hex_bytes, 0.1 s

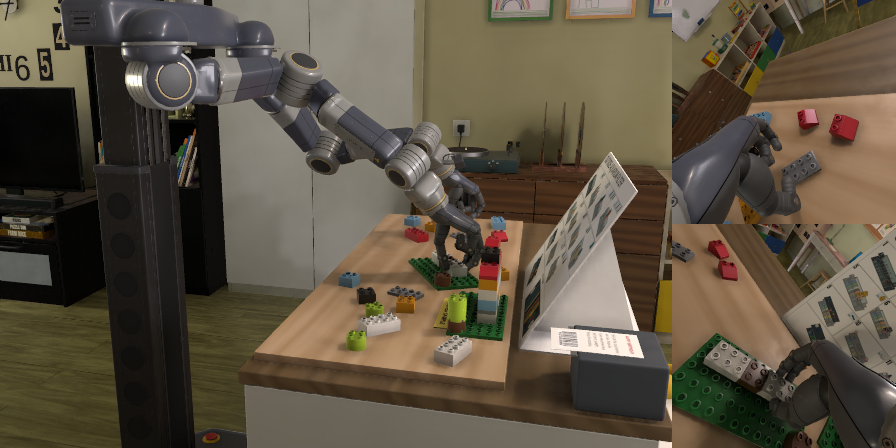R 243 412 1313, -1 100 0, 98 1 18, 25, tips 15 27 124, 24 67 125, 6 67 125, -10 42 57, -22 42 51. L 311 399 1615, -1 100 1, -89 -1 -45, 22, tips 16 -21 106, 17 -72 108, 6 -44 74, -10 -40 65, -22 -39 59. Base. Camera 456, 0 24 97, 100 1 0

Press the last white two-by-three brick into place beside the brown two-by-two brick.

8007FF822800800800E49800800800800800800800800800800800800800800800800800800800800800C3F80C7FE8008017E980180D800801800800800800800800800800800
